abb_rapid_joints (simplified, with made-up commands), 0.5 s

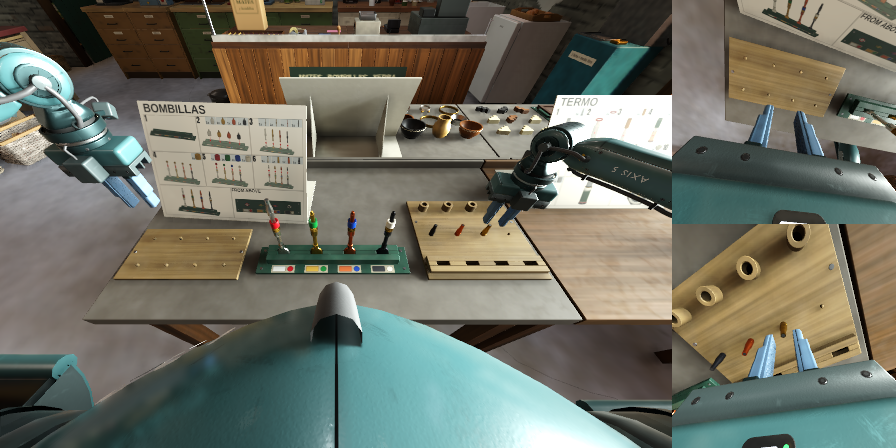R joints 79 65 -86 89 -94 83 -141, 477 -398 70, 0 0 -100, -26 -97 0, 26. L joints 108 73 -102 105 -83 94 -148, 421 378 190, 0 0 -100, 1 -100 0, 30. Torso joints 368. Base. Head 0 50. Camera 106 0 491, 64 0 -77, 0 -100 0
T_ROB_R: MoveAbsJ [78.5,64.9,-86.2,88.6,-94.4,83.4,-141.1], v10, fine, tool0;
T_ROB_R: g_MoveTo 25.6;
T_ROB_L: MoveAbsJ [108.1,72.7,-101.6,105.0,-83.3,94.2,-147.6], v10, fine, tool0;
T_ROB_L: g_MoveTo 30.3;
Set_torso [367.8];
Set_base [0.0,0.0,0.0];
Set_head [0.1,49.9];

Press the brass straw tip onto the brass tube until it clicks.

T_ROB_R: MoveAbsJ [75.7,63.9,-87.0,87.4,-95.7,79.9,-141.2], v50, fine, tool0;
Set_base [-0.3,-0.2,0.0];
